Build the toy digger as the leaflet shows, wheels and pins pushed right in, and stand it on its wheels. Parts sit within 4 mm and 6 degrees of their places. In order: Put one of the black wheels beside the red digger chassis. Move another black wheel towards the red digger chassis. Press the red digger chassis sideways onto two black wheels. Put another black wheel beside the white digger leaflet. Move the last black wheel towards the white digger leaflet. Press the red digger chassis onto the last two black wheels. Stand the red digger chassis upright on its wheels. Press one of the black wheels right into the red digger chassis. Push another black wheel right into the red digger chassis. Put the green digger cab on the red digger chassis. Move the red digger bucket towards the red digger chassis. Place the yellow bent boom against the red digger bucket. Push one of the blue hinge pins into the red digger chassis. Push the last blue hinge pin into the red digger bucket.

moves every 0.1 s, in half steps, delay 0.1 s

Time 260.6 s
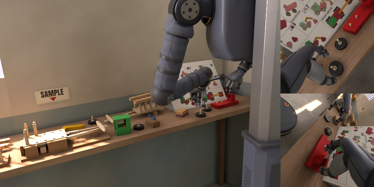C513 R639586590490598520410500456050t515514624i524579625m506579625r490540566l478539559e680529520 L577592548500600500508500400070t515496625i523411625m507410625r490460566l478461559e518552471

R493546508
R494544510
R497532506
R499520503
hold
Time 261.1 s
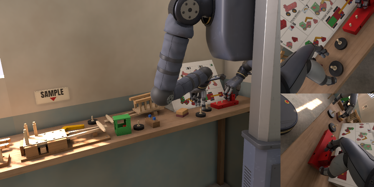C513 R637596592490598520410500456050t515514624i524579625m506579625r490540566l478539559e674529523 L577592548500600500508500400070t515496625i523411625m507410625r490460566l478461559e518552471

hold
hold
Rt500505500i500496500m500496500
Rt500512500i500488500m500488500
Rt500512500m500488500
Rt500511500i500487500m500488500
